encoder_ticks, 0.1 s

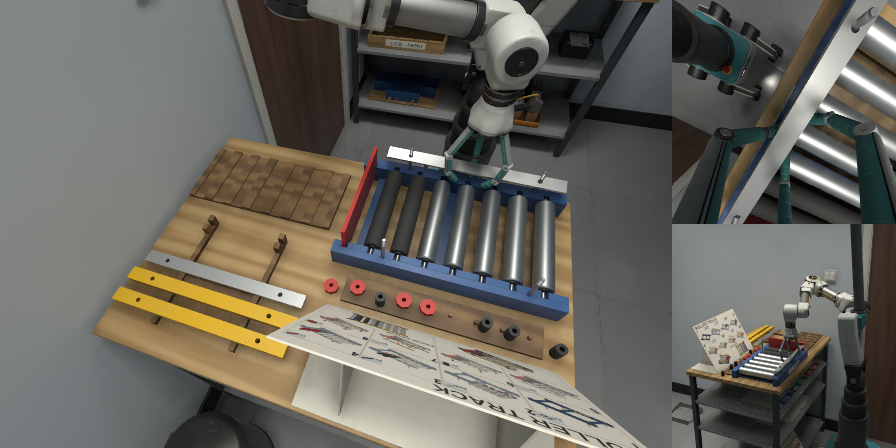R joints 112 30 -103 139 96 -77 107, 386 -13 71, -1 0 -100, 100 -1 -1, 39, tips 0 -5 199, 31 19 201, -31 19 200. Torso joints 268. Base. Camera 983 -86 683, -52 -24 -82, -32 95 -7
3323,2394,876,3631,3138,1174,3266,39,0,-5,199,31,19,201,-31,19,200,268,0,0,2048

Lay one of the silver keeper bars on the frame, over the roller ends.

3317,2394,871,3631,3128,1176,3268,35,0,-3,198,29,17,200,-29,17,199,268,0,0,2048
